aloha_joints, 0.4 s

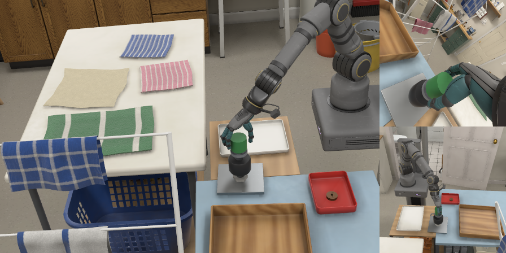R joints -34 19 8 101 -33 30 48, 459 307 159, -1 -1 -100, 95 30 -1, 59, tips 13 3 105, 18 75 106, 4 75 106. Torso joints 575. Base. Camera 467 1647 1221, 8 -80 -59, -99 -3 -10
[-0.600, 0.329, 0.132, 1.764, -0.582, 0.530, 0.838, 0.74, 0.013, 0.003, 0.105, 0.018, 0.075, 0.106, 0.004, 0.075, 0.106, 0.575, 0.000, 0.000, 0.000]

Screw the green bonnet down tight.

[0.147, 0.545, 0.834, 1.646, -0.017, 0.580, -0.656, 0.74, 0.013, 0.003, 0.105, 0.018, 0.075, 0.106, 0.004, 0.075, 0.106, 0.575, 0.000, 0.000, 0.000]
